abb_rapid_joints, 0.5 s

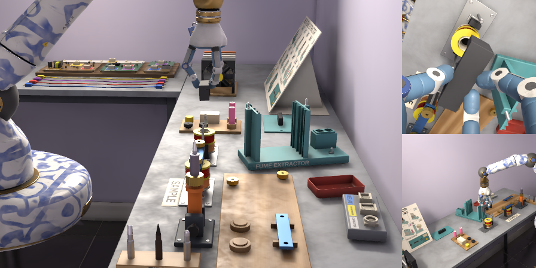R joints -29 38 29 71 -18 76 54, 432 392 195, 0 -2 -100, 100 6 0, 21, tips 0 -26 147, 13 9 144, -11 9 144. Torso joints 507. Camera 607 -996 525, -13 94 -31, 99 14 0
MoveAbsJ [-29.3,37.7,29.5,71.3,-18.5,76.4,54.5], vmax, fine, tool0;
g_MoveTo 21.4;
Set_thumb [0.0,-26.0,146.5];
Set_index [13.0,9.1,143.8];
Set_middle [-10.7,9.4,144.0];
Set_torso [506.7];

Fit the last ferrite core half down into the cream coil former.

MoveAbsJ [-28.2,41.5,29.7,79.1,-21.5,65.5,56.9], vmax, fine, tool0;
g_MoveTo 6.7;
Set_thumb [0.0,-16.0,142.8];
Set_index [11.4,4.7,142.1];
Set_middle [-8.0,1.5,141.3];
